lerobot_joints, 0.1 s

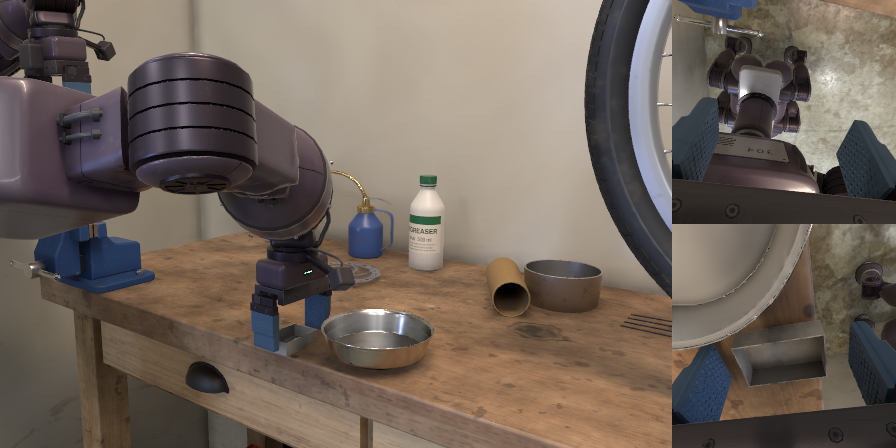R joints 105 112 -90 122 97 -70 123, 556 -443 26, -1 1 -100, -100 0 1, 94. L joints 147 44 -65 111 126 -98 106, 456 -54 324, 0 0 -100, 0 -100 0, 94. Torso joints 112. Camera -69 -1002 335, 78 60 -19, 61 -79 0
{"right_j1.pos": 105.2, "right_j2.pos": 111.5, "right_j3.pos": -89.5, "right_j4.pos": 121.9, "right_j5.pos": 97.2, "right_j6.pos": -69.9, "right_j7.pos": 122.9, "right_grip.pos": 100, "left_j1.pos": 147.2, "left_j2.pos": 43.8, "left_j3.pos": -64.6, "left_j4.pos": 111.0, "left_j5.pos": 125.9, "left_j6.pos": -97.9, "left_j7.pos": 105.9, "left_grip.pos": 100, "t1.pos": 112.0}

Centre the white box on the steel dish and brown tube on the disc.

{"right_j1.pos": 104.2, "right_j2.pos": 111.1, "right_j3.pos": -90.0, "right_j4.pos": 122.0, "right_j5.pos": 96.0, "right_j6.pos": -68.6, "right_j7.pos": 123.6, "right_grip.pos": 100, "left_j1.pos": 147.2, "left_j2.pos": 43.8, "left_j3.pos": -64.7, "left_j4.pos": 111.0, "left_j5.pos": 125.9, "left_j6.pos": -97.9, "left_j7.pos": 105.9, "left_grip.pos": 100, "t1.pos": 112.0}
